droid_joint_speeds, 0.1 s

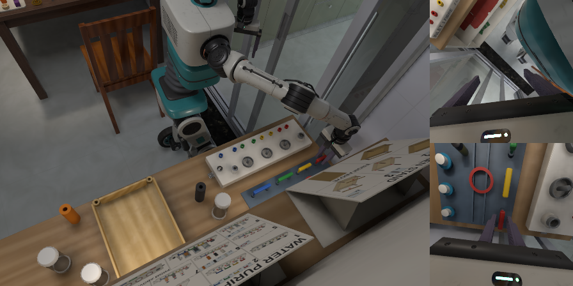R joints -55 115 13 72 -57 56 -19, 415 -595 49, 0 0 -100, -9 100 0, 30. L joints 145 -2 -112 118 -41 53 -31, 241 -39 228, 0 0 -100, -84 54 -1, 128. Torso joints 382. Base. Camera -366 -947 1164, 28 45 -85, 91 -40 9

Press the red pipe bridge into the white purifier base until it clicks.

[-0.05, 0.00, 0.02, -0.03, 0.02, -0.02, -0.03, 0.77, 0.00, 0.00, 0.00, -0.01, 0.00, 0.00, 0.00, 0.00, 0.000, 0.000, 0.000, 0.00]
